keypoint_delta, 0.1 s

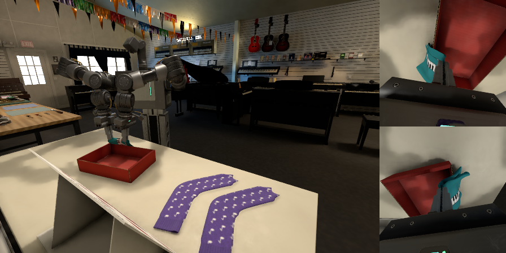R -435 335 891, 7 100 -2, 34 0 94, 2. L -341 335 857, -15 99 5, -34 0 -94, 3. Base. Camera 1254, -1 30 95, 100 2 0

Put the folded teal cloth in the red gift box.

R493518482502500504499500496 L493518483502500502499500494 B500500500
